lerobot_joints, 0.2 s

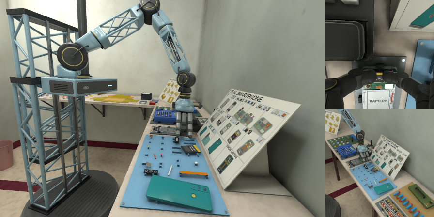R joints -39 49 -31 112 42 30 57, 648 129 16, 2 -7 -100, 22 -97 7, 9, tips 0 -18 158, 30 114 166, 0 14 161, -30 116 164. Torso joints 532. Camera 740 -684 314, -25 94 -22, 96 27 6
{"j1.pos": -39.1, "j2.pos": 49.1, "j3.pos": -31.5, "j4.pos": 112.5, "j5.pos": 41.7, "j6.pos": 29.8, "j7.pos": 56.9, "grip.pos": 6, "thumb_x.pos": 0.0, "thumb_y.pos": -17.6, "thumb_z.pos": 157.9, "index_x.pos": 30.3, "index_y.pos": 113.7, "index_z.pos": 166.2, "middle_x.pos": 0.0, "middle_y.pos": 14.3, "middle_z.pos": 160.6, "ring_x.pos": -30.3, "ring_y.pos": 116.1, "ring_z.pos": 164.0, "t1.pos": 531.6}

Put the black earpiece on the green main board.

{"j1.pos": -39.1, "j2.pos": 49.2, "j3.pos": -31.5, "j4.pos": 112.5, "j5.pos": 41.7, "j6.pos": 29.8, "j7.pos": 56.9, "grip.pos": 6, "thumb_x.pos": 0.0, "thumb_y.pos": -18.6, "thumb_z.pos": 157.9, "index_x.pos": 30.3, "index_y.pos": 114.6, "index_z.pos": 166.2, "middle_x.pos": 0.0, "middle_y.pos": 15.3, "middle_z.pos": 160.6, "ring_x.pos": -30.3, "ring_y.pos": 116.7, "ring_z.pos": 163.4, "t1.pos": 531.6}
